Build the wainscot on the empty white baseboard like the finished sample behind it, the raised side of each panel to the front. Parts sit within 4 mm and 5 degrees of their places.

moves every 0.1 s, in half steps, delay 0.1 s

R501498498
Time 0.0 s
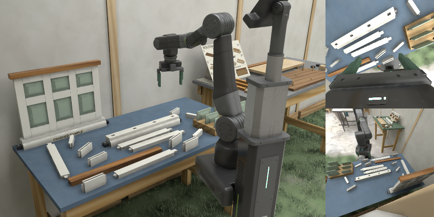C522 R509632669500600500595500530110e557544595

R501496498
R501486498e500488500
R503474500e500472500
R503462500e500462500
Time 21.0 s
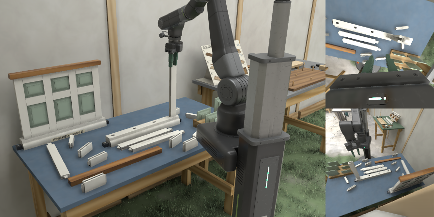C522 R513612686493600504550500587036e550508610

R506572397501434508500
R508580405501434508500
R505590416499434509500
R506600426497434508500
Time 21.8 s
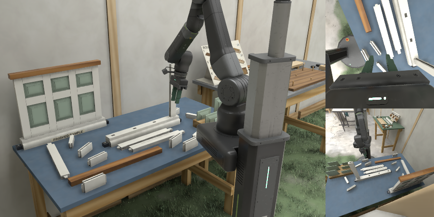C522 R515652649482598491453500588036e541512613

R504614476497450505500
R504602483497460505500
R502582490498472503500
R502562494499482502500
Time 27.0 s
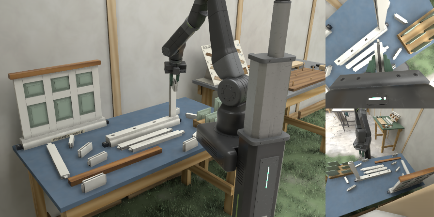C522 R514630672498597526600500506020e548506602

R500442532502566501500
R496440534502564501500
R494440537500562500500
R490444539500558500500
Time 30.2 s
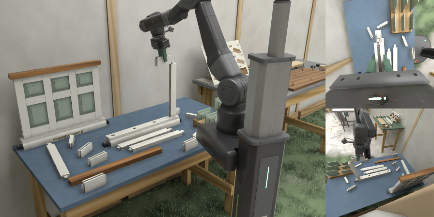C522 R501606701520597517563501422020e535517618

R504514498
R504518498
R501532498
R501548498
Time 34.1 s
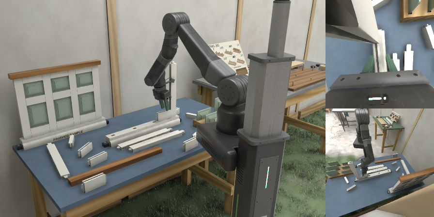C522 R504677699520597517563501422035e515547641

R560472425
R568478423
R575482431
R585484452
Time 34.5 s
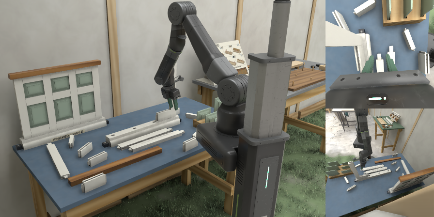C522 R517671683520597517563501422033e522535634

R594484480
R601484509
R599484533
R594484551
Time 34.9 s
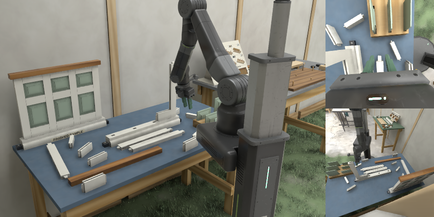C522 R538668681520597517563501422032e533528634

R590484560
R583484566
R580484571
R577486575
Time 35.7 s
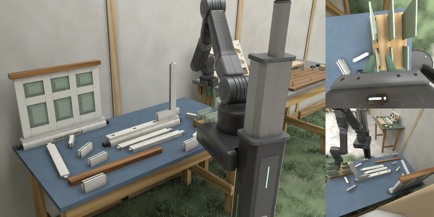C522 R574662712519597516562501422032e558530648

R570494571
R563498564
R550502550
R535506534501500498500
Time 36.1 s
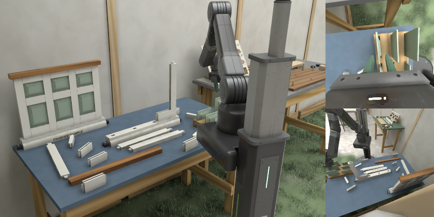C522 R589662727519597516562501421032e567536656

R522510520
R510510510
hold
hold
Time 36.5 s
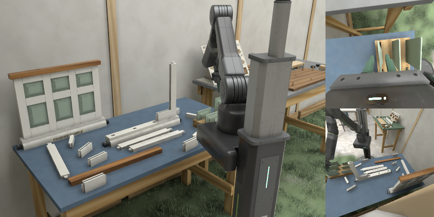C522 R593664732520597516562500422032e570540660

hold
hold
hold
R497498498
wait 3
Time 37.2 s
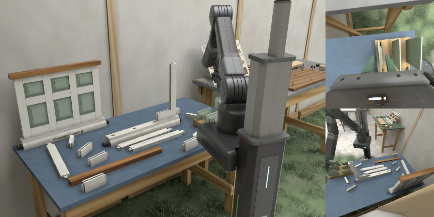C522 R593664732520597516562500422032e570540659

R500512497
R500526497
R500544497
R500556497
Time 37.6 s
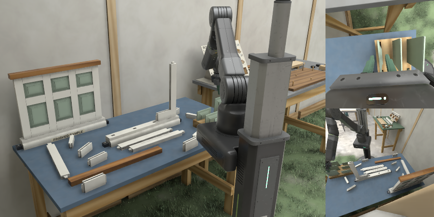C522 R593668732520597516562500422032e570542661

R498560496
R498550496
R500536497
R500524497
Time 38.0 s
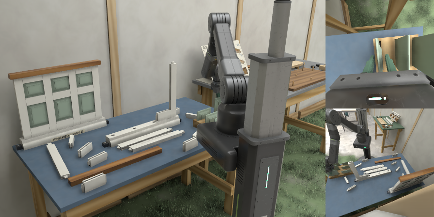C522 R592680731520597516562500421032e569550666

hold
hold
hold
R500498497500500500468
hold
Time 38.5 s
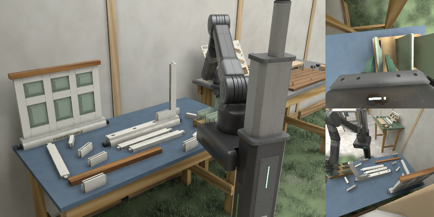C522 R592682731520597516562500422032e569552668

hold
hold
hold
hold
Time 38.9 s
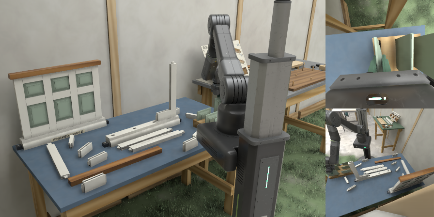C522 R592682731520597516562500422013e569552668

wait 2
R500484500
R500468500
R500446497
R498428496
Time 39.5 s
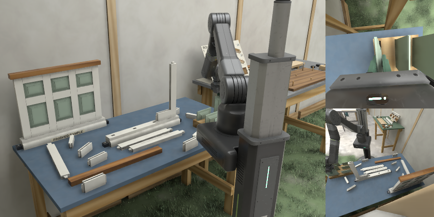C522 R592678731520597516562500422014e569550666

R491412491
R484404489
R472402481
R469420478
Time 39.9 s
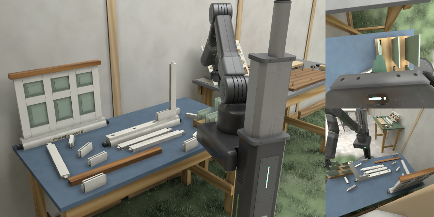C522 R590658730520597517562501421000e569538657

R482458487
hold
hold
R504506501500500500532
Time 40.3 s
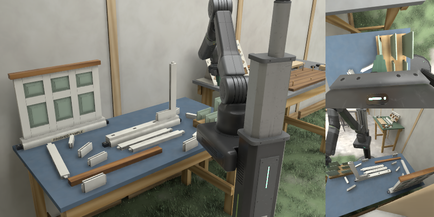C522 R587651728520597516562500422000e567531651

R510514502
R517528507
R522538510
R519540508
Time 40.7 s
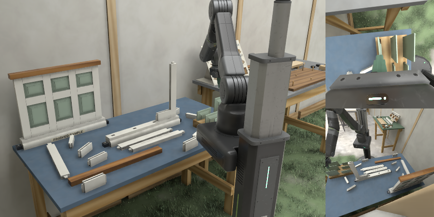C522 R589656729520597516562500422008e568533654

R513534506
R506524502
R503516500500502500500
R501508498
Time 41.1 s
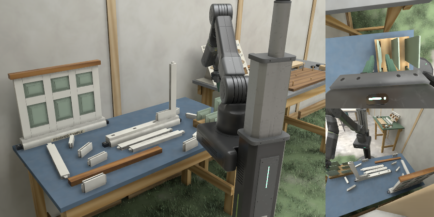C522 R592663730520597516562500421032e569539658

hold
hold
hold
R498512499
R498528499
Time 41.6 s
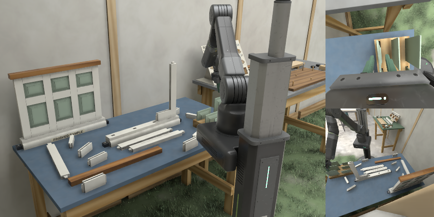C522 R592663730520597516561500421032e569540659

R498546499
R500556500
R501558498
R501550498
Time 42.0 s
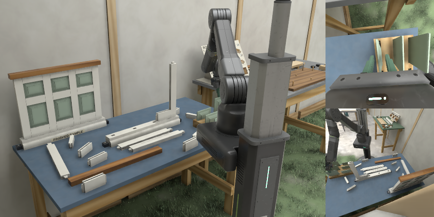C522 R592673731520597516561500421032e569546664

R500536497
R498524499
R498510499
R500502497
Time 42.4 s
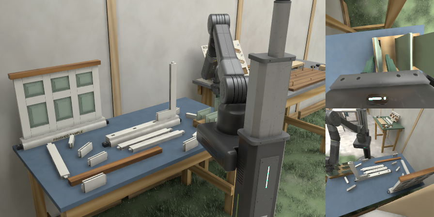C522 R592682731520597516561500421032e569552667

hold
R500498497500500500468
hold
hold
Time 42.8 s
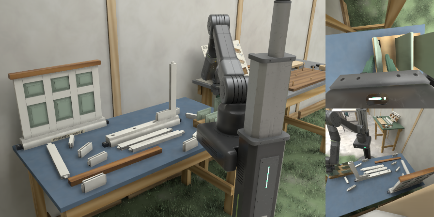C522 R592682731520597516561500421032e569552668

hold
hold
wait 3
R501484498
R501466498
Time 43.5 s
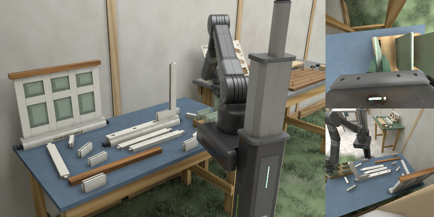C522 R592682731520597516562500421013e569552668

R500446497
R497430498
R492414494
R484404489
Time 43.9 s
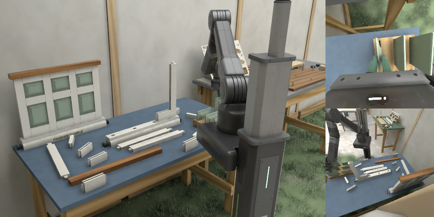C522 R592672731520597516561500421014e569545663

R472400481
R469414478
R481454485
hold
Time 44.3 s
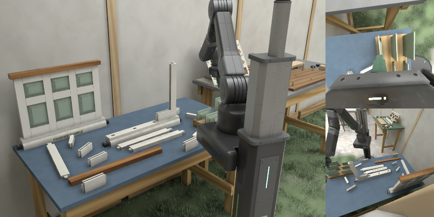C522 R587651727520597516561500421000e567531652

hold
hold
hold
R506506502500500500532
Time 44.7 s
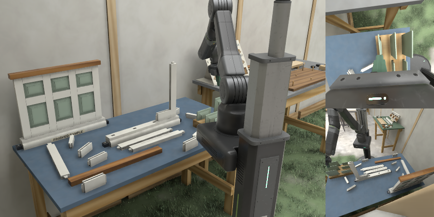C522 R586650727520597516561500421000e567531651

R513516506
R518530510
R521538512
R519540511500498500500
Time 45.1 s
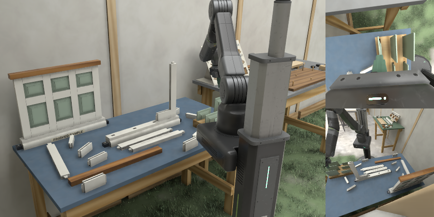C522 R589655729520597515561500421001e568533654

R514536508
R509528504
R504518501503500500500
R501506498
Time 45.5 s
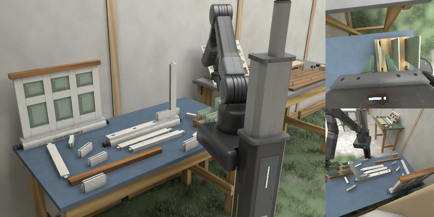C522 R592663731520597515562500422032e570539659

hold
hold
R498512499
R498528499
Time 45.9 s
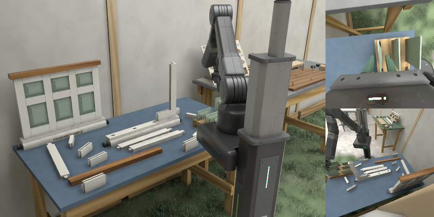C522 R592664731520597516562501421032e570540659

R498546499
R500556497
R501558498
R500550500
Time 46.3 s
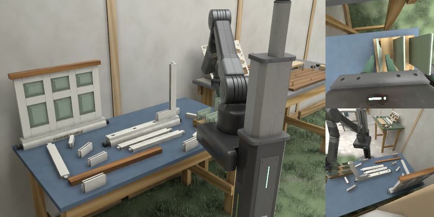C522 R592675731520597516562500422032e569546663

R498536499
R500522497
R500510497
hold
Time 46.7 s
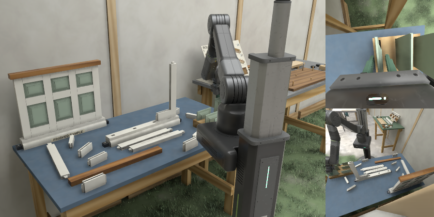C522 R592682731520597516562500421032e569552667

hold
R500496497500500500468
hold
hold
hold
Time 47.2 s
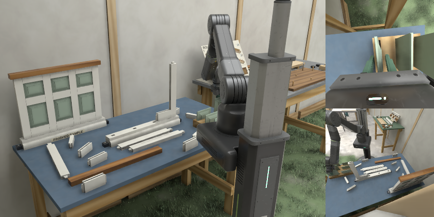C522 R592682731520597516562500422032e569552667

hold
hold
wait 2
R500486500
R500474500
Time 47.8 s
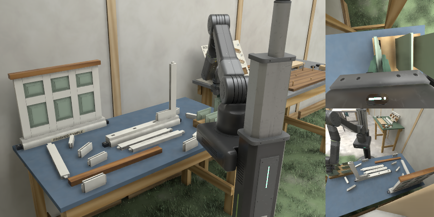C522 R592682731520597516562500422013e569552667

R501466498
R500462497
R500456497
R497448498
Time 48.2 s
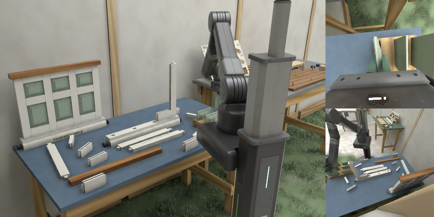C522 R592676731520597516562500422013e569547665

R492432494
R485418490
R475408480
R465404473
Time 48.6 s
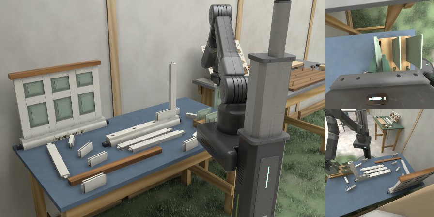C522 R591662730520597516562501422013e569538658

R456406469
R449412464
R445416464
R441420462
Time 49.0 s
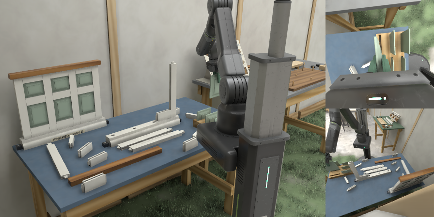C522 R581642724520597517562501422013e565525644

R439422458
R436424455
R434428454
R433430456
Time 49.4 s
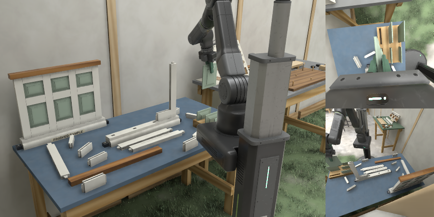C522 R568624715520597516562500422013e561515630

R432432455
R431434452
R431434452
R430434454
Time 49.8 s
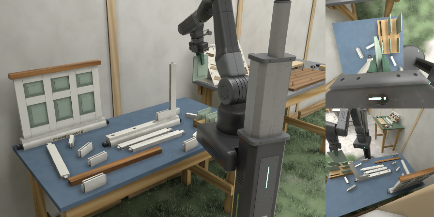C522 R553610705520597516562500422013e558509616

R428436457500498500500
R425438457
R423440456
R422442458
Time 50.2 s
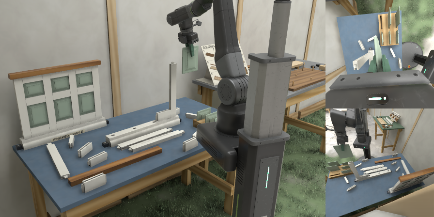C522 R537596695520596517563500422013e556505606

R422450465
R423460473
R432478486
R445494498
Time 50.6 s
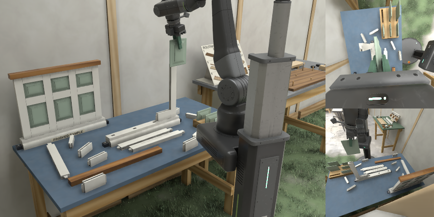C522 R519585688520596517563500422013e553505601

R465506505
R483508507
R495506507
hold
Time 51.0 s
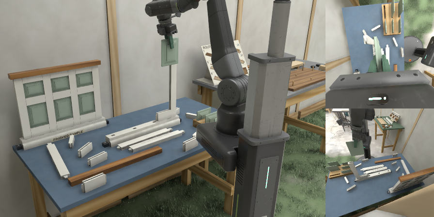C522 R510585688520597516563500422013e548507604

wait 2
R502498497
hold
R505498496
hold
